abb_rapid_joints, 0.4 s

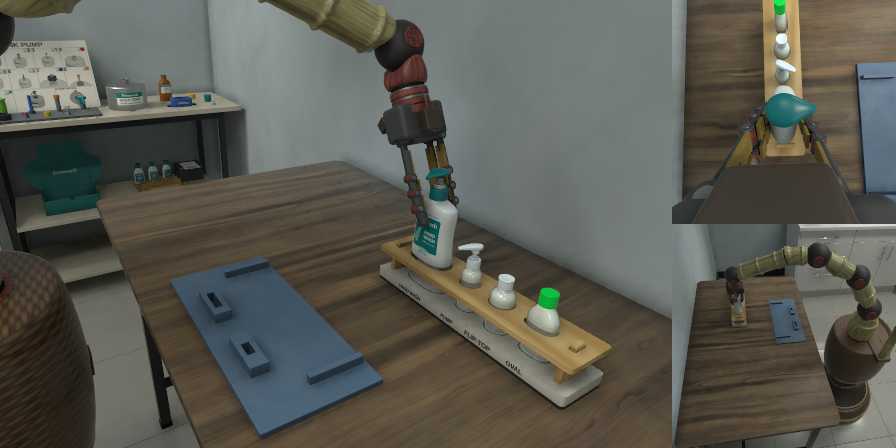R joints 12 31 23 60 -28 62 90, 740 -268 156, 1 -43 -90, -100 0 -1, 40. Torso joints 85. Base. Camera 201 -801 465, 49 76 -41, 84 -53 2
MoveAbsJ [12.1,31.4,22.8,60.0,-27.9,62.3,90.3], vmax, fine, tool0;
g_MoveTo 40.3;
Set_torso [84.7];
Set_base [0.0,0.0,0.0];

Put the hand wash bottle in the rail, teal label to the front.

MoveAbsJ [12.0,32.4,23.9,60.3,-28.9,60.4,91.3], vmax, fine, tool0;
g_MoveTo 37.5;
